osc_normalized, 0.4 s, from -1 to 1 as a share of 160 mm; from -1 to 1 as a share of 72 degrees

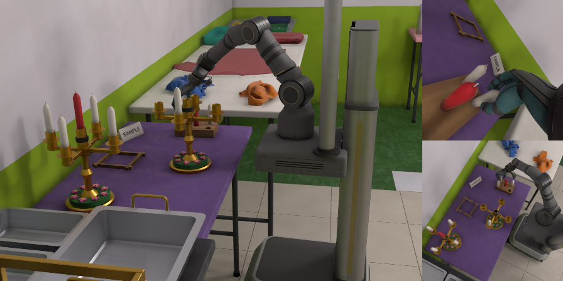R 532 -139 810, 0 0 -100, 88 47 0, 29, tips 13 19 104, 20 60 105, 6 60 105. Camera -139 1783 1460, 26 -89 -36, -96 -27 -4

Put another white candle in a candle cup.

[0.000, -0.003, 0.001, 0.000, 0.000, 0.000, 0.63, -0.001, 0.043, 0.000, 0.000, -0.038, 0.003, -0.001, -0.039, 0.005]
